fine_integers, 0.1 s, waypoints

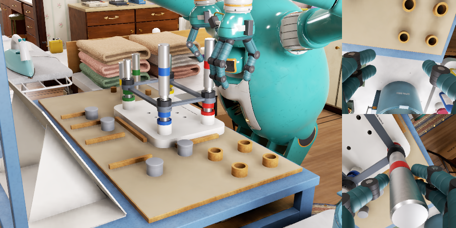R 311 120 240, -7 6 -100, -86 50 9, 28, tips 0 -22 144, 12 24 146, -12 24 147. L 419 375 256, -1 0 -100, -100 -9 1, 60, tips 0 39 145, 12 -38 147, -12 -38 147. Base. Camera 1012 1100 516, -47 -81 -35, -86 51 0
31101,11994,24048,15519,-26927,-1359,2826,0,-2170,14421,1151,2355,14618,-1152,2378,14657,41934,37549,25560,23110,-21183,-117,5994,0,3927,14498,1152,-3756,14669,-1151,-3797,14685,0,0,0

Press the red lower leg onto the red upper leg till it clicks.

31101,11993,27048,15518,-26921,-1355,5389,0,-3482,14515,1151,3655,14618,-1152,3594,14655,41880,37551,25544,23076,-21202,-72,6018,0,3951,14499,1152,-3833,14672,-1152,-3844,14683,-35,-5,0
